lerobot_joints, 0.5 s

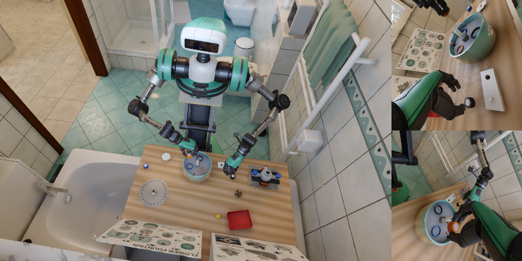R joints 49 30 -45 104 78 -81 -61, 447 -10 170, 27 10 -96, -34 94 0, 23, tips 15 27 125, 24 65 125, 6 66 126, -10 42 56, -22 41 51. L joints 14 63 -27 117 56 -48 -24, 459 241 69, 25 17 -95, -57 82 -1, 38, tips 15 -20 124, 24 -73 125, 6 -73 125, -10 -41 66, -21 -39 60. Torso joints 296. Base. Camera 1046 75 1220, -59 -6 -81, -14 99 3
{"right_j1.pos": 49.5, "right_j2.pos": 29.8, "right_j3.pos": -45.0, "right_j4.pos": 104.2, "right_j5.pos": 78.4, "right_j6.pos": -80.6, "right_j7.pos": -60.9, "right_grip.pos": 24, "right_thumb_x.pos": 15.0, "right_thumb_y.pos": 27.4, "right_thumb_z.pos": 124.5, "right_index_x.pos": 23.9, "right_index_y.pos": 65.5, "right_index_z.pos": 125.4, "right_middle_x.pos": 6.2, "right_middle_y.pos": 65.7, "right_middle_z.pos": 125.8, "right_ring_x.pos": -10.3, "right_ring_y.pos": 42.2, "right_ring_z.pos": 56.3, "right_little_x.pos": -21.6, "right_little_y.pos": 41.4, "right_little_z.pos": 51.0, "left_j1.pos": 14.3, "left_j2.pos": 62.9, "left_j3.pos": -27.4, "left_j4.pos": 117.0, "left_j5.pos": 56.5, "left_j6.pos": -48.2, "left_j7.pos": -23.6, "left_grip.pos": 40, "left_thumb_x.pos": 14.8, "left_thumb_y.pos": -20.1, "left_thumb_z.pos": 124.2, "left_index_x.pos": 24.1, "left_index_y.pos": -73.2, "left_index_z.pos": 125.1, "left_middle_x.pos": 6.3, "left_middle_y.pos": -73.2, "left_middle_z.pos": 125.2, "left_ring_x.pos": -9.9, "left_ring_y.pos": -40.5, "left_ring_z.pos": 66.1, "left_little_x.pos": -21.0, "left_little_y.pos": -39.4, "left_little_z.pos": 59.9, "t1.pos": 296.2, "forward.pos": 0.0, "left.pos": 0.0, "turn_left.pos": 0.0}

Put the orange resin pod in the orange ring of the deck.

{"right_j1.pos": 54.5, "right_j2.pos": 14.0, "right_j3.pos": -52.2, "right_j4.pos": 81.3, "right_j5.pos": 78.0, "right_j6.pos": -79.1, "right_j7.pos": -78.5, "right_grip.pos": 9, "right_thumb_x.pos": 15.4, "right_thumb_y.pos": 39.4, "right_thumb_z.pos": 121.6, "right_index_x.pos": 22.9, "right_index_y.pos": 58.9, "right_index_z.pos": 123.7, "right_middle_x.pos": 6.0, "right_middle_y.pos": 59.0, "right_middle_z.pos": 123.6, "right_ring_x.pos": -10.5, "right_ring_y.pos": 42.4, "right_ring_z.pos": 56.0, "right_little_x.pos": -21.2, "right_little_y.pos": 41.4, "right_little_z.pos": 50.9, "left_j1.pos": 13.0, "left_j2.pos": 63.6, "left_j3.pos": -28.2, "left_j4.pos": 114.7, "left_j5.pos": 58.6, "left_j6.pos": -45.1, "left_j7.pos": -28.2, "left_grip.pos": 39, "left_thumb_x.pos": 14.9, "left_thumb_y.pos": -19.4, "left_thumb_z.pos": 124.2, "left_index_x.pos": 24.1, "left_index_y.pos": -72.5, "left_index_z.pos": 125.1, "left_middle_x.pos": 6.2, "left_middle_y.pos": -73.3, "left_middle_z.pos": 125.1, "left_ring_x.pos": -9.9, "left_ring_y.pos": -40.4, "left_ring_z.pos": 65.7, "left_little_x.pos": -21.6, "left_little_y.pos": -39.5, "left_little_z.pos": 59.4, "t1.pos": 296.1, "forward.pos": 0.0, "left.pos": 0.0, "turn_left.pos": 0.0}
